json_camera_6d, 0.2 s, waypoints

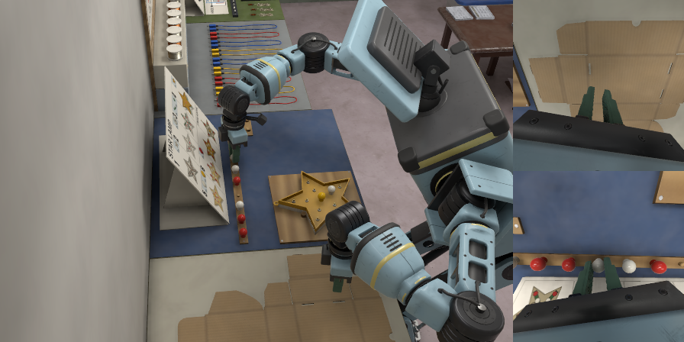R -69 -48 1836, -2 74 67, 36 63 -69, 21. L 188 260 1376, -1 74 67, -13 66 -74, 16. Base. Camera 1222, 1 -74 -67
{"right": {"position": [-0.069, -0.048, 1.836], "rotation": [0.934, -0.226, 0.277, 0.357, 0.629, -0.691], "gripper": 0.021}, "left": {"position": [0.188, 0.260, 1.376], "rotation": [0.992, 0.089, -0.090, -0.127, 0.662, -0.739], "gripper": 0.016}, "base": [0.000, 0.000, 0.000]}

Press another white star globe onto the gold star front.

{"right": {"position": [-0.066, -0.067, 1.815], "rotation": [0.934, -0.224, 0.278, 0.357, 0.628, -0.691], "gripper": 0.010}, "left": {"position": [0.189, 0.260, 1.376], "rotation": [0.992, 0.090, -0.090, -0.127, 0.662, -0.739], "gripper": 0.016}, "base": [0.000, 0.000, 0.000]}
